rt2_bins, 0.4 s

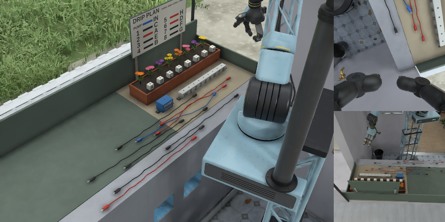R 315 -734 1327, -7 -11 -99, 76 -65 2, 22, tips 0 -24 158, 30 125 157, 0 21 160, -30 125 157. Camera -88 957 2276, 36 -67 -65, -88 -47 0

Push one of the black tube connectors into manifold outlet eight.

0 147 116 131 131 130 196 217 128 128 128 128 128 128 128 128 128 128 128 128
